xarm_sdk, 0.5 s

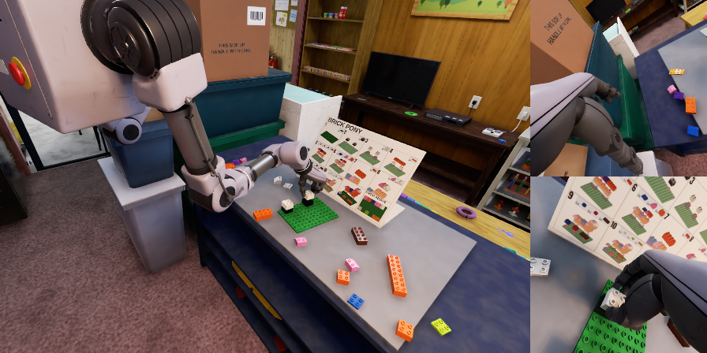R 545 -312 71, 0 0 -100, 89 -45 0, 25, tips 15 25 124, 22 65 125, 5 65 125, -12 43 56, -28 40 51. L 470 275 352, 0 0 -100, -100 0 0, 96, tips 15 12 123, 26 -105 124, 5 -106 125, -16 -106 122, -40 -102 103. Base. Camera -233 -596 642, 72 45 -53, 56 -83 5
right.set_servo_cartesian([545.2, -312.5, 71.4, -179.9, 0.0, 63.1])
right.set_gripper_position(225)
right.move_thumb(15.0, 24.8, 124.0)
right.move_index(22.1, 65.2, 125.1)
right.move_middle(5.0, 65.1, 124.7)
right.move_ring(-11.8, 42.9, 55.5)
right.move_little(-27.8, 40.3, 50.9)
left.set_servo_cartesian([469.8, 274.9, 352.3, -180.0, 0.0, -90.0])
left.set_gripper_position(850)
left.move_thumb(15.0, 12.0, 123.1)
left.move_index(25.9, -105.4, 124.4)
left.move_middle(5.0, -106.2, 125.3)
left.move_ring(-16.1, -106.3, 121.7)
left.move_little(-39.7, -102.0, 103.2)
base.move(0.0, 0.0, 0.0)

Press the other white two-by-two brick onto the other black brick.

right.set_servo_cartesian([546.5, -313.7, 60.6, -179.5, -0.3, 63.5])
right.set_gripper_position(93)
right.move_thumb(19.4, 59.6, 110.9)
right.move_index(21.1, 47.8, 119.0)
right.move_middle(5.0, 48.1, 117.4)
right.move_ring(-11.7, 42.9, 55.4)
right.move_little(-27.6, 40.4, 50.9)
